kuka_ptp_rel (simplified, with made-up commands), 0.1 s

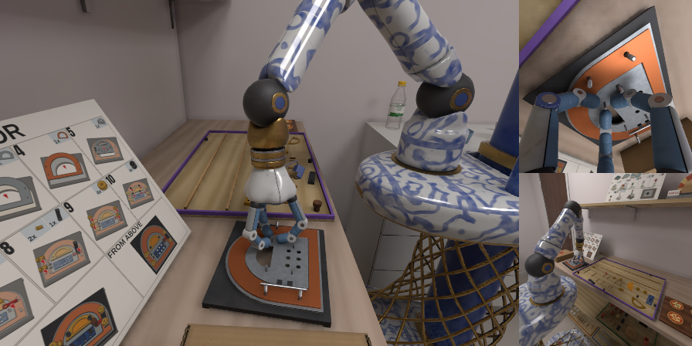R joints -9 41 27 103 -12 39 -73, 449 269 19, -7 16 -99, -37 91 17, 17, tips 0 -17 131, 14 8 132, -14 8 132. Torso joints 550. Base. Camera 452 669 348, 5 -90 -42, -100 -6 1

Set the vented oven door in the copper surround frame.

PTP_REL {A1 0.18, A2 -0.59, A3 0.27, A4 -0.02, A5 0.22, A6 0.60, A7 -0.05}
GRIP(18.5)
